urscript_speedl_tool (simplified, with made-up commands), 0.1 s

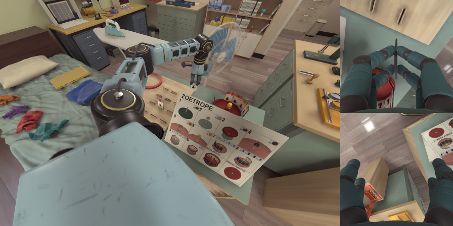R 423 268 -68, 0 100 0, -52 0 85, 112, tips 19 -66 131, 19 66 131, -19 66 131, -19 -66 131. L 151 457 564, 0 100 1, 17 -1 99, 0, tips 18 6 131, 19 -8 131, -19 -7 131, -19 7 130. Base. Head 59 54. Camera 624, 0 81 59, 100 0 0

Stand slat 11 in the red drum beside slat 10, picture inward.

right: speedl(in_tool([0.000, -0.003, 0.001, 0.00, 0.00, 0.00]), a=5)
right: rq_move(0)
right: set_thumb([0.000, 0.000, 0.000])
right: set_index([0.000, 0.000, 0.000])
right: set_middle([0.000, 0.000, 0.000])
right: set_ring([0.000, 0.000, 0.000])
left: speedl(in_tool([-0.107, -0.039, -0.049, 0.08, -0.01, -0.70]), a=5)
left: rq_move(255)
left: set_thumb([0.000, 0.000, 0.000])
left: set_index([0.000, 0.000, 0.000])
left: set_middle([0.000, 0.000, 0.000])
left: set_ring([0.000, 0.000, 0.000])
set_base([0.000, 0.000, 0.00])
set_head([0.00, 0.00])
